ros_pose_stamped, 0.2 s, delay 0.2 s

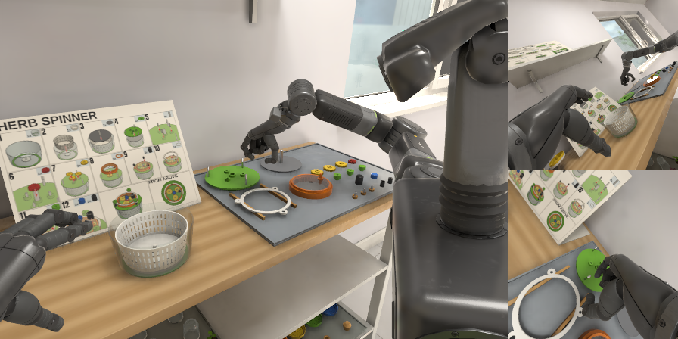R 454 -438 108, 0 1 -100, 98 -19 0, 20, tips 17 22 107, 17 71 108, 6 44 74, -10 40 66, -21 39 60. L 503 157 181, 15 -75 -64, -12 63 -77, 96, tips 15 12 123, 21 -106 124, 4 -106 125, -13 -107 122, -28 -104 102. Base. Camera 182 385 467, 30 -86 -40, -94 -34 2
right_pose: {position: {x: 0.4536, y: -0.4381, z: 0.1077}, orientation: {x: -0.773, y: -0.635, z: -0.002, w: 0.002}}
right_gripper: {position: 0.0203}
right_thumb: {thumb_x: 0.0170, thumb_y: 0.0222, thumb_z: 0.1067}
right_index: {index_x: 0.0168, index_y: 0.0713, index_z: 0.1077}
right_middle: {middle_x: 0.0065, middle_y: 0.0437, middle_z: 0.0737}
right_ring: {ring_x: -0.0098, ring_y: 0.0399, ring_z: 0.0659}
right_little: {little_x: -0.0210, little_y: 0.0389, little_z: 0.0597}
left_pose: {position: {x: 0.5031, y: 0.1568, z: 0.1811}, orientation: {x: -0.085, y: 0.903, z: -0.420, w: 0.041}}
left_gripper: {position: 0.0960}
left_thumb: {thumb_x: 0.0151, thumb_y: 0.0120, thumb_z: 0.1231}
left_index: {index_x: 0.0211, index_y: -0.1057, index_z: 0.1242}
left_middle: {middle_x: 0.0040, middle_y: -0.1062, middle_z: 0.1253}
left_ring: {ring_x: -0.0125, ring_y: -0.1069, ring_z: 0.1215}
left_little: {little_x: -0.0281, little_y: -0.1044, little_z: 0.1022}
base: {forward: 0.0000, left: 0.0000, turn_left: 0.000}

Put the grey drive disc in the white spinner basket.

right_pose: {position: {x: 0.4527, y: -0.5427, z: 0.1075}, orientation: {x: -0.814, y: -0.581, z: 0.001, w: -0.001}}
right_gripper: {position: 0.0202}
right_thumb: {thumb_x: 0.0165, thumb_y: 0.0223, thumb_z: 0.1060}
right_index: {index_x: 0.0168, index_y: 0.0711, index_z: 0.1078}
right_middle: {middle_x: 0.0065, middle_y: 0.0437, middle_z: 0.0738}
right_ring: {ring_x: -0.0100, ring_y: 0.0399, ring_z: 0.0651}
right_little: {little_x: -0.0215, little_y: 0.0392, little_z: 0.0591}
left_pose: {position: {x: 0.5030, y: 0.1566, z: 0.1811}, orientation: {x: -0.085, y: 0.902, z: -0.421, w: 0.041}}
base: {forward: 0.0001, left: 0.0000, turn_left: 0.000}
